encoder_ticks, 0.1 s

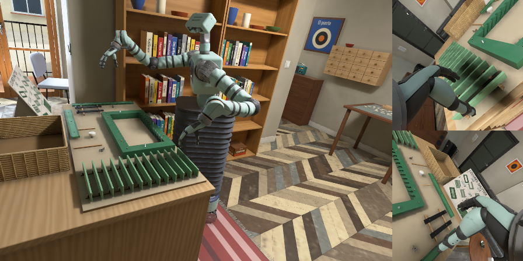R joints 77 17 -16 70 84 -112 32, 613 -25 301, 0 0 -100, 70 72 0, 81, tips 13 -10 103, 18 89 104, 3 90 105. L joints -49 36 59 118 93 -75 14, 141 607 121, 0 0 -100, -91 -40 0, 70, tips 13 3 105, 20 -78 106, 6 -81 105. Torso joints 254. Base. Camera 275 1520 600, -15 -90 -40, -99 11 13
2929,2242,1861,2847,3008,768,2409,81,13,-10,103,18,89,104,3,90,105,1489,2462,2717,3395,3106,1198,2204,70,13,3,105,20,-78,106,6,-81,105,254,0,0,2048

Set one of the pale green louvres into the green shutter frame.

2929,2242,1861,2847,3008,768,2409,81,13,-10,103,18,89,104,3,90,105,1513,2438,2684,3376,3076,1217,2173,50,13,-8,105,20,-67,106,6,-69,105,254,0,0,2048
